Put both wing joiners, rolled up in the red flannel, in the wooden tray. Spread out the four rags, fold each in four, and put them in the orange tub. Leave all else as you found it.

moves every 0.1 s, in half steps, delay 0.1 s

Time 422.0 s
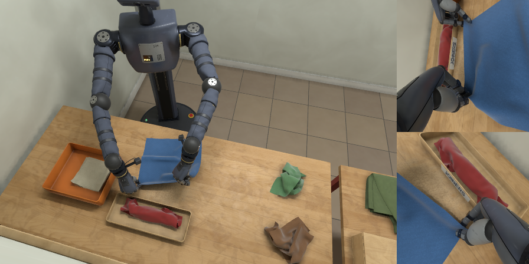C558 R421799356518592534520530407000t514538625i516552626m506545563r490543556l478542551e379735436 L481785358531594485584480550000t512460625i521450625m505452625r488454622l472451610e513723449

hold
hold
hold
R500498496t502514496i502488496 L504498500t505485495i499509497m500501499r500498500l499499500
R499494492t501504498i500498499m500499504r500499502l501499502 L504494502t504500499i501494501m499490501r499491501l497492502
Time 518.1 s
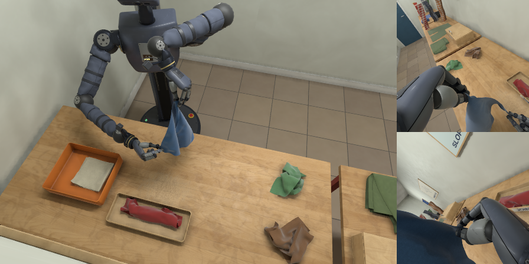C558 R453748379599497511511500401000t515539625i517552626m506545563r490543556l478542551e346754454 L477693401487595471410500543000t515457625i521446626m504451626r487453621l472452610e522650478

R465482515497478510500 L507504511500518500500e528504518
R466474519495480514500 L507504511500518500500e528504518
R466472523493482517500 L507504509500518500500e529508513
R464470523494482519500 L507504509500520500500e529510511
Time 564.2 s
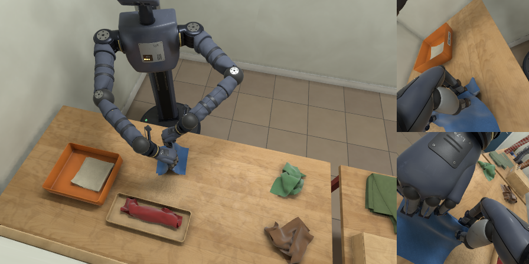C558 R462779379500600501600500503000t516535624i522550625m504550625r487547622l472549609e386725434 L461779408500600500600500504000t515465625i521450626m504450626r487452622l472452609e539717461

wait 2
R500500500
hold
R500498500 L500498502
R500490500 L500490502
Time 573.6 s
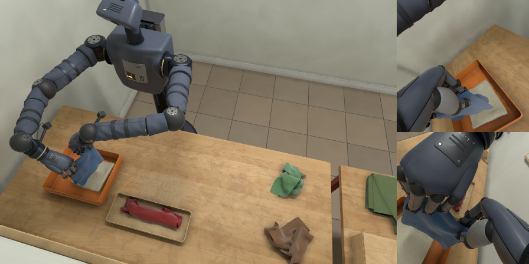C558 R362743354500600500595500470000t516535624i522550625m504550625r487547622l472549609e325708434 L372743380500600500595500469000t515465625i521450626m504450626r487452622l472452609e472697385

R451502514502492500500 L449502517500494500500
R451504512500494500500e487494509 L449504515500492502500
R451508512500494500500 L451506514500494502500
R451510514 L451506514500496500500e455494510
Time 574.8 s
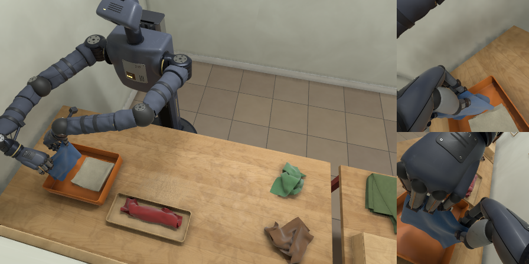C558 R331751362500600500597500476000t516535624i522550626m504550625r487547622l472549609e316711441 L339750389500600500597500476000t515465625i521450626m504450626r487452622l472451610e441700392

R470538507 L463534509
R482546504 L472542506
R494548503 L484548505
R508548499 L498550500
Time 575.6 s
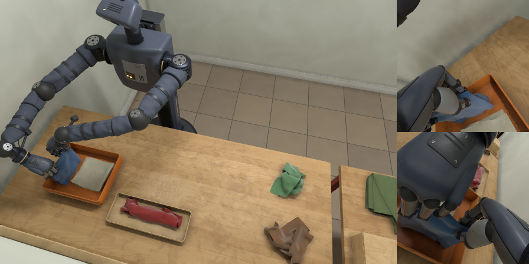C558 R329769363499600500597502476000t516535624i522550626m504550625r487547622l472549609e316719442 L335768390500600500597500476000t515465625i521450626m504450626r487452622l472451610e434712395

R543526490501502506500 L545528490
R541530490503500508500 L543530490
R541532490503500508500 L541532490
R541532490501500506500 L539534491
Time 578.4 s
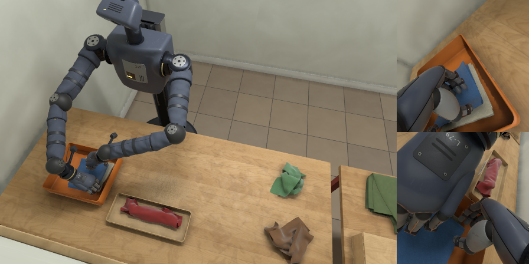C558 R366787354483598504596518477032t515523624i521570625m504570625r488571622l472572609e336726430 L372787381500600500597500476032t515477624i521430625m504430625r487430622l472428609e471724385

R502464500497500494500 L504464500
R502462500497500494500 L502464500
R500462500499500494500 L502464502
R502464500499500494500 L500462500
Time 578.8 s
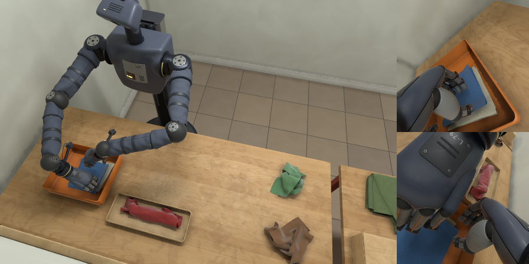C558 R366779353487599503596513476033t515523624i521570625m504571625r488571622l472573609e333723431 L373780381500600500597500476032t515477625i521430625m504430625r488429621l472427609e473719384

R500464500499500492500e488480505 L502464500
R500464500497500492500e486480503 L502464500
R498468500497500494500e490486501 L500468500
R500472502500500496500e494494503 L500472500
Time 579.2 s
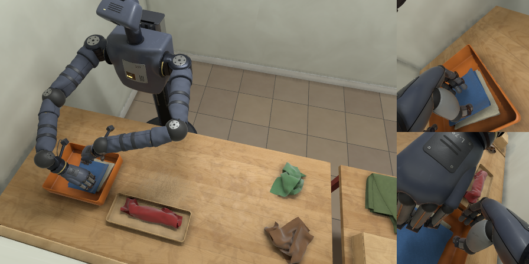C558 R367772353492600502597508476033t515523624i521570625m504571625r488571622l472573609e331720431 L373772381500600500597500476032t515477625i521430625m504430625r488429621l472427609e474716384

R500478500500500496500e496494502 L500478500
R500484500500500496500 L500484500
R500492500 L500492500
hold
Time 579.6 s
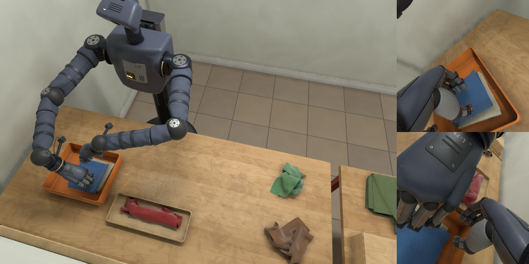C558 R367767353495600501597505476033t515523624i521570625m504571625r488571622l472573609e330718432 L373768381500600500597500476032t515477625i521430625m504430625r488429621l472427609e474713384

R500500500
hold
R500498500500502500500t500496500i500504500m500504500r500504500l500504500 L502498500500498500500t500503500i500496500m500496500r500496500l500497500
R498486502500508498500t500492500i500509500m500509500r500509500l500509500 L510488499500492500500t500509500i500491500m500491500r500491500l500492500
R494472505498516498500t500492500 L522476498500486500500
R493458509498522496500 L532464497500480500500l500495500
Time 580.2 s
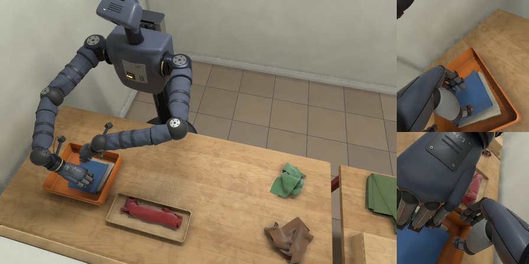C558 R367766353496600502596505474040t515519624i521574626m504575625r488575622l472577609e329718432 L374767380500600500598500478040t515480625i521425626m504426626r488425622l472423609e475712384

R493452511498526496500 L540456494500476500500
R493448511498530496500 L543452492500474498500e551452506
R491448513498532496500 L543454492500472498500e549454508
R488458521500534496500 L542456494500470500500
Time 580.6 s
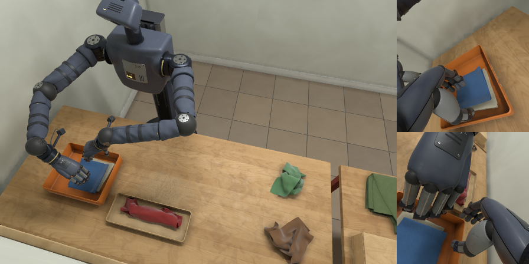C558 R365757355498600500590502456050t515514624i521579625m504580625r488580621l472582609e320715438 L382758379500600500600500495050t515486625i521421625m504421626r488420621l472419609e485704384

R486468527500534498500 L540464496500470500500
R485478535500534500500e454478544 L538472497500472500500
R485482539500532500500e454478546 L538478499500472500500
R486484541500532498500e458480548 L536482499500472498500
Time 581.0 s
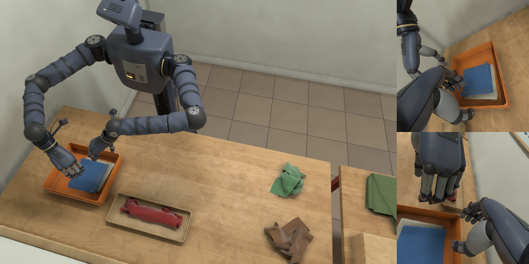C558 R362749361499600500576501435050t515514624i521579625m504580625r488580621l472582609e311710446 L391750378500600500599500517050t515486625i521421625m504421626r488420621l472418609e494698386

R485484539500532498500 L534482499500472498500
R485482539500534500500 L534482499500472500500
R485484539500534500500 L536482499500470500500
R485484539500532500500 L536482499500470500500
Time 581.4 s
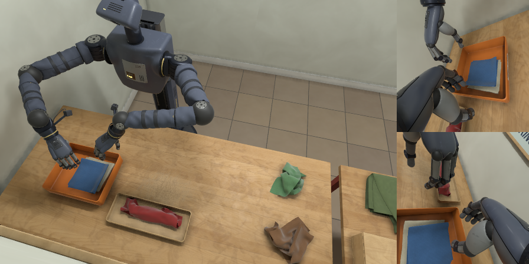C558 R359746369500600500558500418050t515514624i521579625m504580625r488580621l472582609e303706456 L398746378500600500593500538050t515486625i521421625m504421626r488420621l472418609e502694389

R485484539502532500500 L536482499500472500500
R485482539502534500500 L534484499500472498500
R485484539500534500500 L534484499500472498500e523480514
R483484540500532500500e485480533 L536484501500470500500
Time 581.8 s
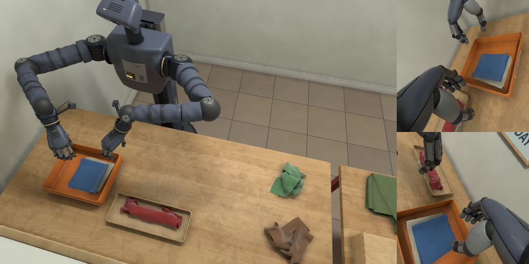C558 R356742378500600500536500407050t515514624i521579625m504580625r488580621l472582609e298703464 L406742377500600500582500557050t515486625i521421625m504421626r488420621l472418609e507691392

R484484542502532500500 L536482501500470500500
R486482541500534500500 L534482499500472500500
R487484539500534500500 L534484499500472498500
R485484537502532500500 L534482499500472498500
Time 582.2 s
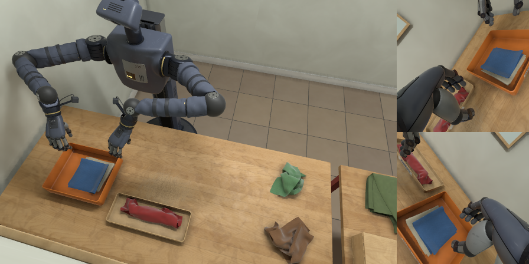C558 R352739387500600499511499401050t515514624i521579625m504580625r488580621l472582609e295699471 L414739377500600500568500574050t515486625i521421625m504421626r488420621l472418609e512688395

R485484537502532500500 L534482499500472500500
R487486535500530500500 L532484499500474500500
R489486533500526500500 L528488500500478500500
R490488525502520500500 L522490500500482498500
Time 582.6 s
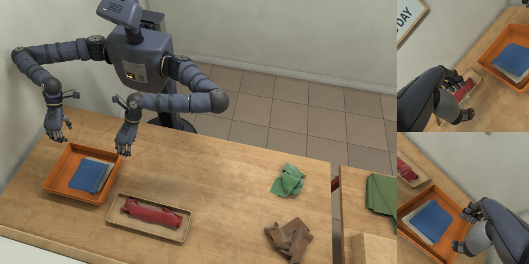C558 R349736395500600499487499401050t515514624i521579625m504580625r488580621l472582609e293697475 L421735377500600500551501586050t515486625i521421625m504421626r488420621l472418609e515686397

R493494517502514500500 L514492501500488498500
R497498508 L506496499500494500500
R498498502500502502500
hold
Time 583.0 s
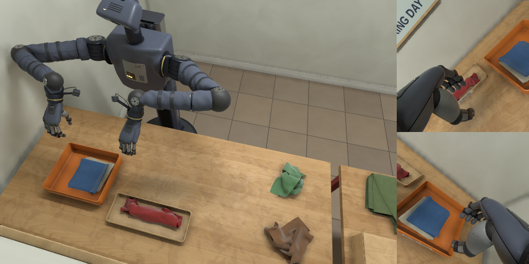C558 R348734399500600500476500403050t515514624i521579625m504580625r488580621l472582609e293696477 L424733377500600499542501591050t515486625i521421625m504421626r488420621l472418609e517685398

hold
hold
B500500503
B499500509
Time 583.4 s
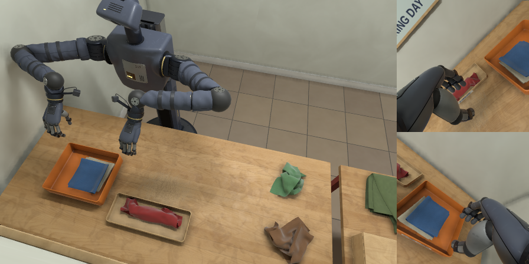C558 R348734399500600500476500403050t515514624i521579625m504580625r488580621l472582609e293696477 L425733377500600499542501591050t515486625i521421625m504421626r488420621l472418609e517685398

B498500516
B497500523
R504500500 L504500502 B497500529
B496500535
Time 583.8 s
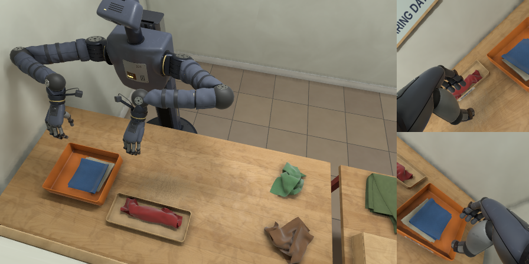C558 R352734396500600500480500402050t515514624i521579625m504580625r488580621l472582609e294696472 L430733378500600499538500592050t515486625i521421625m504421626r488420621l472418609e521685403

L502500500 B495500541
B494500546
B494500552
B494500557
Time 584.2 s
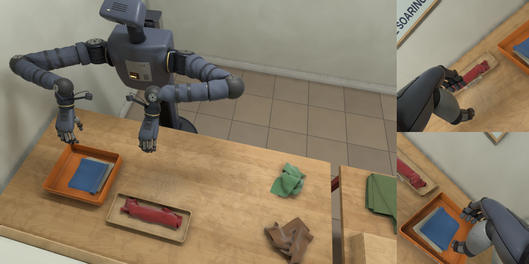C558 R366734390500600500492500400050t515514624i521579625m504580625r488580621l472582609e300696458 L445734381500600500527500596050t515486625i521421625m504421626r488420621l472418609e533685416

R502498500 L502500500 B493500562
L502500500 B492500565
B491499570
B491499574
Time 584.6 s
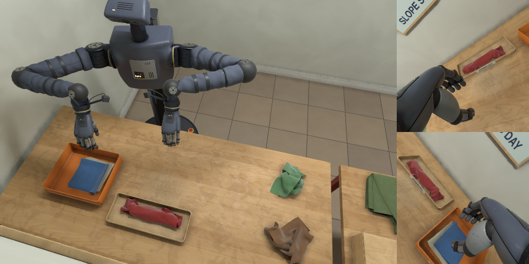C558 R388734383500600500510500401050t515514624i521579625m504580625r488580621l472582609e310696438 L468734388500600500510500600050t515486625i521421625m504421626r488420621l472418609e547685439

L500498502500498500500 B491499577
R502500500 B491499579
L500500500 B490499582
B490499584
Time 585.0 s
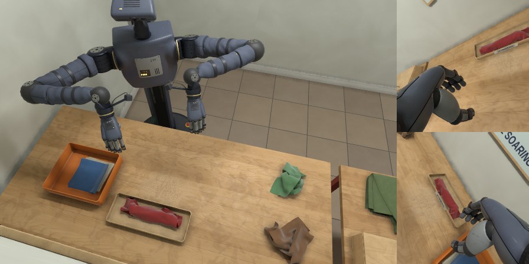C558 R417734380500600500532500405050t515514624i521579625m504580625r488580621l472582609e329696416 L493733404500600500486500599050t515486625i521421625m504421626r488420621l472418609e559685472

B490499585
B490499586
B490499586
B490499586
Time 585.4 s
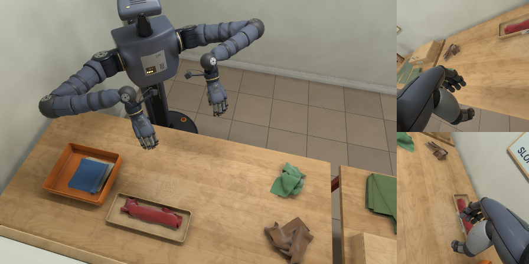C558 R449734386500600500555500417050t515514624i521579625m504580625r488580621l472582609e355696398 L517733428500600500461500592050t515486625i521421625m504421626r488420621l472418609e563685510

B490499585
B490499584
B490499583
B491499580
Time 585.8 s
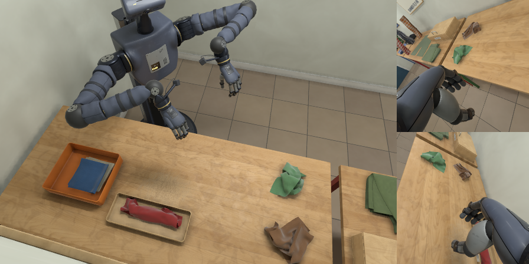C558 R479734399500600500575500433050t515514624i521579625m504580625r488580621l472582609e384696387 L533734457500600500439500579050t515486625i521421625m504421626r488420621l472418609e558685548

R498500500 B491499577
B491499574
B492499571
B492499567
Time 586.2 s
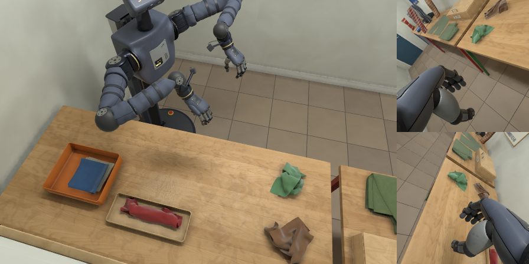C558 R502734417500600500588500453050t515514624i521579625m504580625r488580621l472582609e413696383 L542734486500600500422500563050t515486625i521421625m504421626r488420621l472418609e544685581

B493499563
B493499558
B494499552
R498500498 L500500498 B494499547
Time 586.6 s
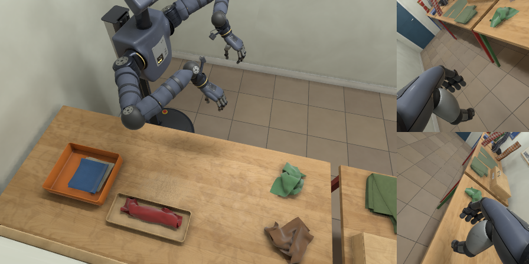C558 R518734436500600500596500470050t515514624i521579625m504580625r488580621l472582609e437696386 L543733512500600500412500547050t515486625i521421625m504421626r488420621l472418609e528685604

B495499542
B496499536
L500500498 B497499530
R500500498 B497499524
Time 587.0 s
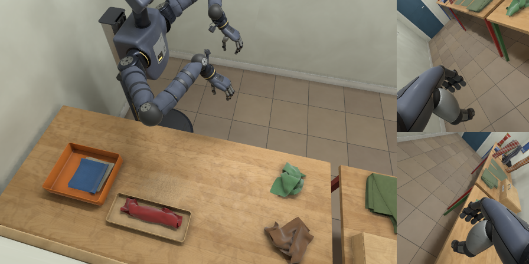C558 R526734450500600500599500483050t515514624i521579625m504580625r488580621l472582609e452696390 L542733528500600500406500535050t515486625i521421625m504421626r488420621l472418609e514685618

B498500518
R498500498 L498500498500502500500 B499500511
hold
L500500498 B505500498
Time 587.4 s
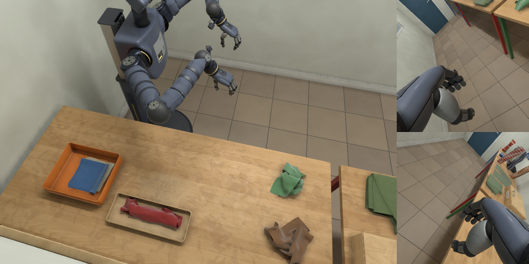C558 R528734456500600500599500489050t515514624i521579625m504580625r488580621l472582609e458696392 L540734535500600500405500530050t515486625i521421625m504421626r488420621l472418609e508685624

B514499490
B525499482
R508504495 B535499476
B544499470
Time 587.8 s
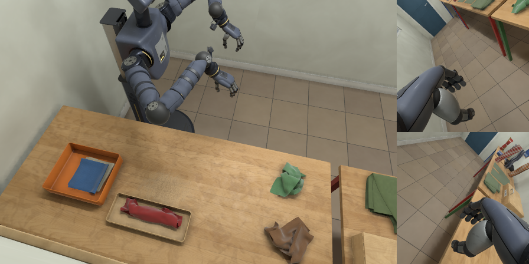C558 R530733451501600499599499485050t515514624i521579625m504580625r488580621l472582609e459696389 L545733530501600500406501534050t515486625i521421625m504421626r488420621l472418609e517685619

R504502498 L506502497 B551498463
B558498456
R500500496 B563497452
B566497449
